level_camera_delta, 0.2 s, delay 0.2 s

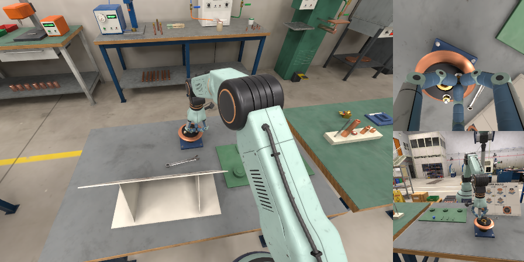R 0 597 570, 0 100 1, 9 1 -100, 8, tips 0 -11 132, 10 6 133, -11 6 132. Base. Camera 1551, 0 73 69, 100 0 0

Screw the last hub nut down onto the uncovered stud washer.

R500500500500500500492t500501499i497498498m504497497 B500500500
